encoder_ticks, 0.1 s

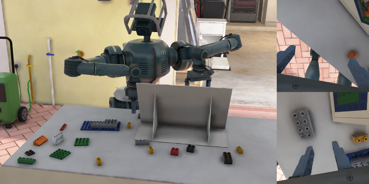R joints 103 55 -101 137 -85 84 18, 305 -179 61, -1 0 -100, 89 -45 0, 39. L joints 117 41 -104 115 -69 85 -109, 389 138 141, -1 0 -100, 0 -100 0, 110. Torso joints 223. Base. Camera 1867 -756 737, -88 34 -33, 36 93 1
3222,2670,894,3607,1081,3008,2256,39,3381,2510,862,3353,1257,3016,806,110,223,0,0,2048

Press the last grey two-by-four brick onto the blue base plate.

3205,2568,907,3595,1074,2992,2353,39,3380,2510,862,3354,1257,3016,806,110,223,0,0,2048
